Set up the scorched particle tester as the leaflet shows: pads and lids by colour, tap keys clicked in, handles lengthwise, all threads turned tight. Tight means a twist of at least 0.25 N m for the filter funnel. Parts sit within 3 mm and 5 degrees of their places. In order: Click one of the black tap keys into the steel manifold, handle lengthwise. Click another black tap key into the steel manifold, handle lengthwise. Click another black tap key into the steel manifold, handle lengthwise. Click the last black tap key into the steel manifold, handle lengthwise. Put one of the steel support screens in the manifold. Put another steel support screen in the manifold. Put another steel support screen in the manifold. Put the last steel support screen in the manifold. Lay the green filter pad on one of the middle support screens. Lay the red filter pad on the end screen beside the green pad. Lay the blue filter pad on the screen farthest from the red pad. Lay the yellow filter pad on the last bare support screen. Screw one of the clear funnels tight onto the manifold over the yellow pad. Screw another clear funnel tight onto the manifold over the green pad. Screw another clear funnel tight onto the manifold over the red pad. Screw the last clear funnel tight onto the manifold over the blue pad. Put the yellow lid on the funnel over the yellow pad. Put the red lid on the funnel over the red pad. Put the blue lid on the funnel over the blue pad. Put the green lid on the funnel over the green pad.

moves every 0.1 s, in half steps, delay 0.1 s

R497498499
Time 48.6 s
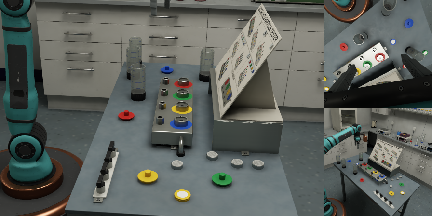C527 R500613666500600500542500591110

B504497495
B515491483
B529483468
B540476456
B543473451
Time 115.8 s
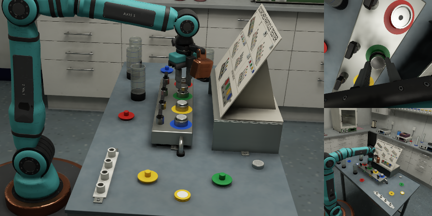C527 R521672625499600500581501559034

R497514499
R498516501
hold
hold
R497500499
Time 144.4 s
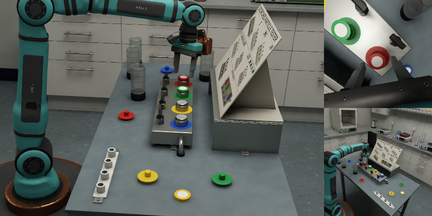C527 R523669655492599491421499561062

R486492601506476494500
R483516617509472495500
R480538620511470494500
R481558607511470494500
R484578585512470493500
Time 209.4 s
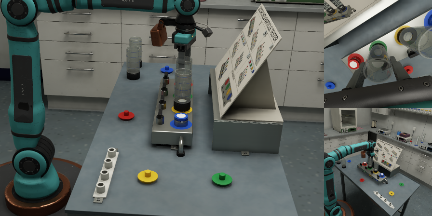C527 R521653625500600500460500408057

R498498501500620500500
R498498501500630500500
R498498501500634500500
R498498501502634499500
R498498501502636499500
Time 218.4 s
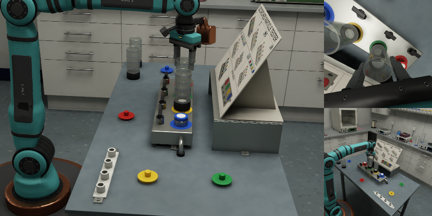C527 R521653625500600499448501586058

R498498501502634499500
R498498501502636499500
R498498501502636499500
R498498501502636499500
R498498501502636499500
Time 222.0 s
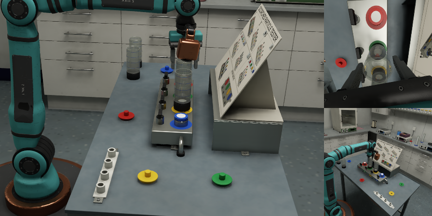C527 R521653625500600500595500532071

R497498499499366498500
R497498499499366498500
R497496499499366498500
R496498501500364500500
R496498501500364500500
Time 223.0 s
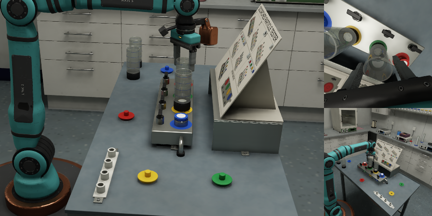C527 R521653625501600500425501567071

R497498499500366500500
R496498499500364500500
R496498499500364500500
R498498501500364500500
R498498501500364500500
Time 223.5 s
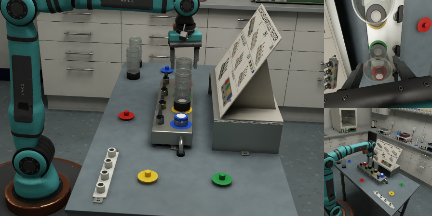C527 R521653625501600500405501469071

R497496499498366501500
R497496499498368501500
R497496499500376500500
R498498501500414500500
hold
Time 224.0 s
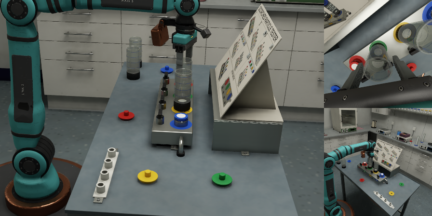C527 R521653625500600501470501405071

hold
hold
R497498499500500500500
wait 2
R496496499500500500460
R496496499500500500460
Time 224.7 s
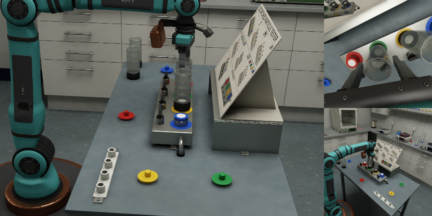C527 R521653625500600500475500403058

R497496499500500500460
R497496499500500500490
R497496499500504500490
R497496499500526500490
R497496499500554500500
R497496499500588500500
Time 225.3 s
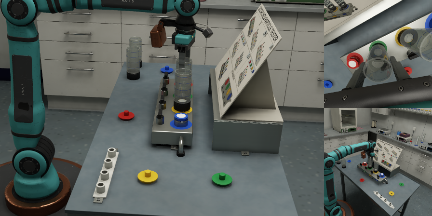C527 R521653625500600500462500408057

R497496499500614500500
R498496501500630500500
R498496501500634500500
R498496501500636500500
R498496501500636500500
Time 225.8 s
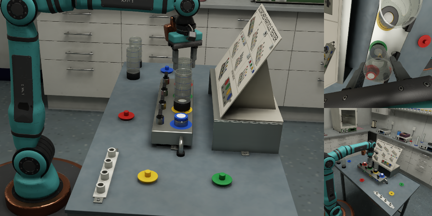C527 R521654625500600500403500478057

R498496501500636500500
R498496501502634499500
R498496501502634499500
R498496501502636499500
R498496501502636499500
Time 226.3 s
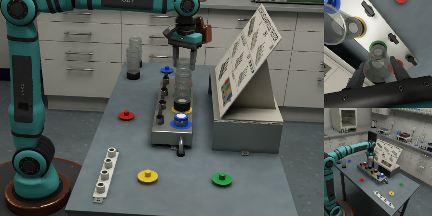C527 R521654625500600500432500573057

R498496501502636499500
R498496501502636499500
R498496501502636499500
R498496501502636499500
R498496501502634499500
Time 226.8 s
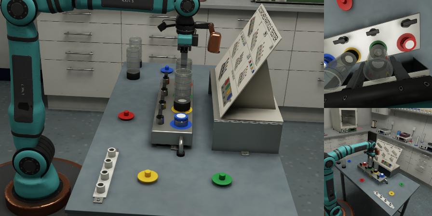C527 R521654625500600500529500596057

R500496500502634499500
R499496498501632497500
R499496498501612497500
R497496499501588497500
R497496499499572498500
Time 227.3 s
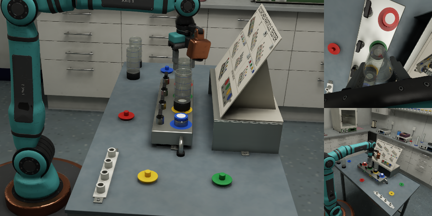C527 R521654625500600500594500535057

R497496499499566498500
R497496499499566498500
R497496499500564500500
R498496501500548500500
hold
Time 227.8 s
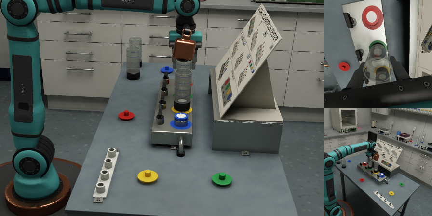C527 R521654625500600500600500493058

hold
hold
hold
R497496499502506499521
hold
hold
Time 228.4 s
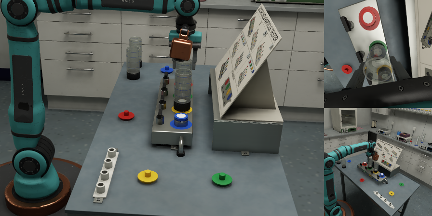C527 R521654625500600500599500489068

R497498499500504500500
R498488501
R498472501
R496452501
R493438505
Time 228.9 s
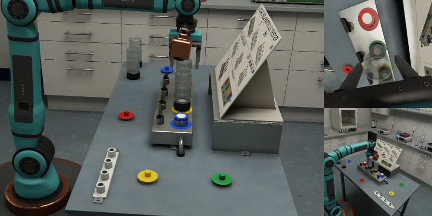C527 R522651625500600500599500486078

R487440522500496500500
R475452549500488500500
R465468579500476500500
R455480599500466500500
R450490610500458500500
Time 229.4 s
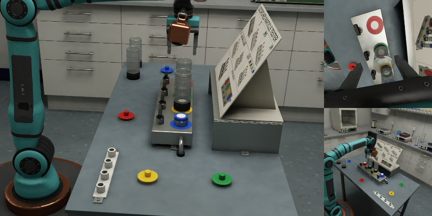C527 R517641635500600500600500496078

R446496615502454499500
R446500615502452499500
R447504617502452499500
R447504617500452500500
R447506617500452500500
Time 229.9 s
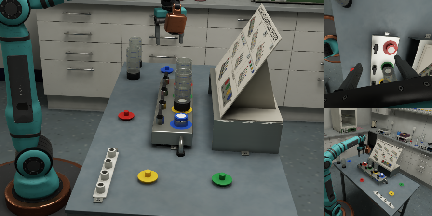C527 R506641660500600499595500530078

R449508617503452501500
R448510615503452501500
R448510615503454501500
R447510617502454499500
R447512617502454499500
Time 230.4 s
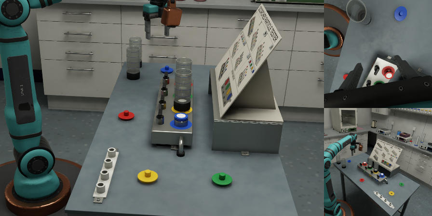C527 R495643685500600499578500562078

R449512617502452499500
R448514615501452502500
R449516617501452502500
R449518617503452501500
R449520617502452499500
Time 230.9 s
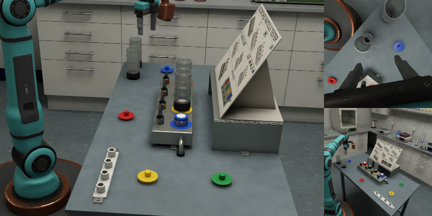C527 R484646711500600499551501586078

R449524612502456499500
R450532610501460502500
R459536592503468501500
R470542564503480501500
R483534534
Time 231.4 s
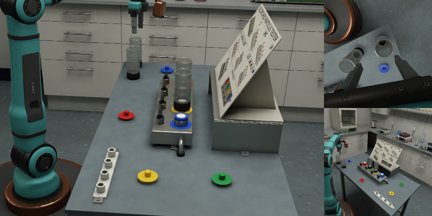C527 R474653734500600499522501597078

hold
hold
R496500501500500500500
hold
hold
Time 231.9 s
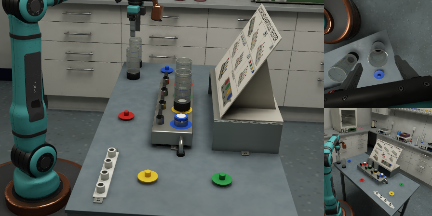C527 R473657737500600500520500598078

hold
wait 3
R499516498
R501534497
R501544497
R500542500
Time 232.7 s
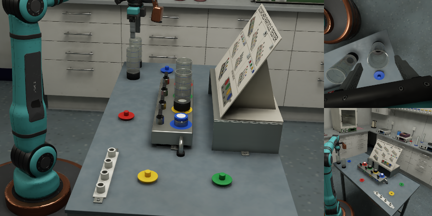C527 R473661737500600500520500598078

R497536499
R497532499
R497526499
R497520499
R498512501
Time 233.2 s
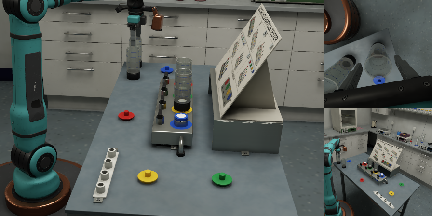C527 R473669737500600500520500598078

hold
hold
hold
R496498499500500500460
R496498499500500500460
R497498499500500500460
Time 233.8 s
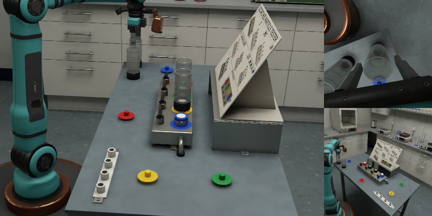C527 R473670737500600500520500598058

R497498499500500500490
R497494499500500500490
R499480498499498498490
R506462494
R527444475500492500500
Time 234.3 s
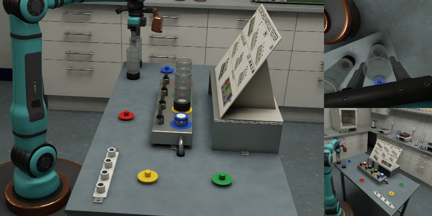C527 R474667737500600500520500598057

R551436454500484500500
R574440435500474500500
R587448424500470500500
R594456419500468500500
R596462414499468498500
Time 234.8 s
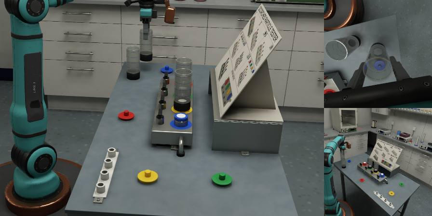C527 R490656723499600500502500600057

R592464409499466498500
R586464403499466498500
R579464395499466498500
R570464389499468498500
R560464385499468498500
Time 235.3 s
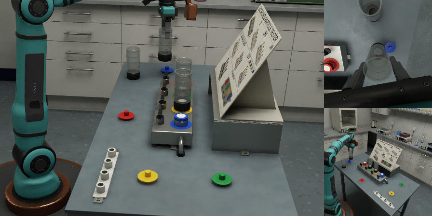C527 R509648702500600500476499597057

R552464379497466499500
R542466376497466499500
R535466373497466499500
R528470371499466498500
R523474370499468498500
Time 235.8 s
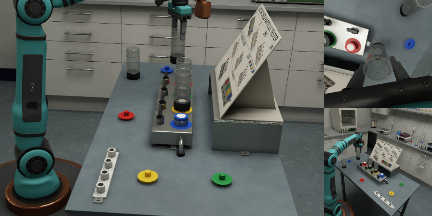C527 R519641675500600500452500588057

R521486375499470498500
R517500389498476501500
R511518419498484501500
R504528454
R499522481
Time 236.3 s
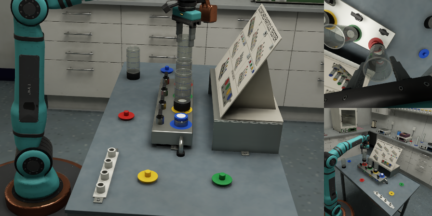C527 R524643653500600500438500579057

R496510495499498498500
hold
hold
hold
R497502499
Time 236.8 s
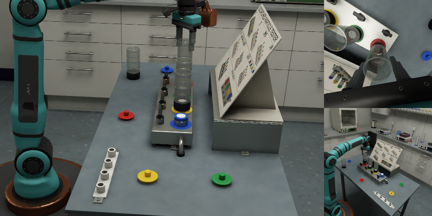C527 R523644653500600500438500578057

R497508499
R497512499
R496514499
R496514499
R496516499
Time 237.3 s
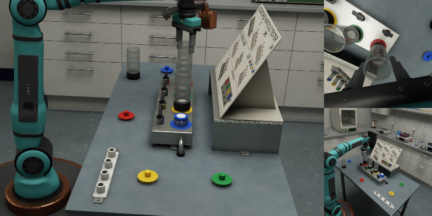C527 R523647653500600500438500578057

R497516499
R497518499
R497518499
R497516499
hold
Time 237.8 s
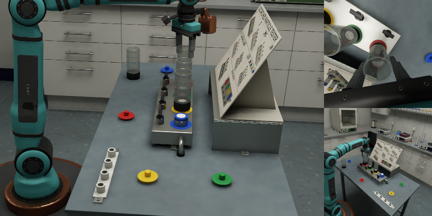C527 R523652652500600500438500578057

R498502501
hold
hold
R497500499499526498500
R497500499499556498500
R497500499499592498500
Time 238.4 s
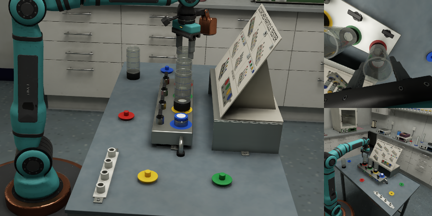C527 R523652652500600500449500586057

R498500501499616498500
R498500501499632498500
R498500501499636498500
R498500501499636498500
R498500501499636498500
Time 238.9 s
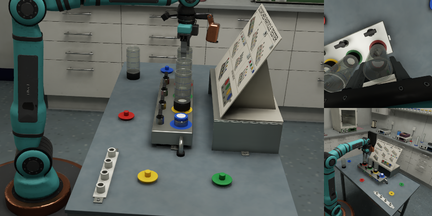C527 R523652652500600500541500591057

R498500501499636498500
R498500501499638498500
R498500501499638498500
R498500501499638498500
R498500501499636498500
